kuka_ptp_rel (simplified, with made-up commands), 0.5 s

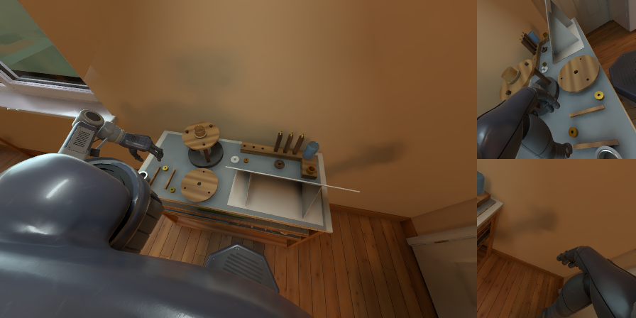R joints 86 57 -37 82 61 -95 -30, 392 -571 301, 0 0 -100, 100 0 0, 96, tips 15 -12 123, 21 106 124, 4 106 125, -13 107 122, -28 104 102. L joints 96 66 -80 57 102 -92 -101, 319 550 147, 0 0 -100, -50 87 0, 64, tips 15 -7 124, 23 -86 125, 6 -86 125, -10 -40 66, -21 -40 59. Torso joints 655. Base. Head 23 55. Camera 98 29 725, 53 23 -82, 39 -92 0

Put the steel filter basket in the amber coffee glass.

R: PTP_REL {A1 -0.07, A2 0.01, A3 -0.04, A4 -0.11, A5 -0.04, A6 0.07, A7 -0.01}
L: PTP_REL {A1 -1.77, A2 -0.22, A3 -2.51, A4 -17.57, A5 -0.99, A6 -4.12, A7 -21.85}
L: GRIP(64.2)
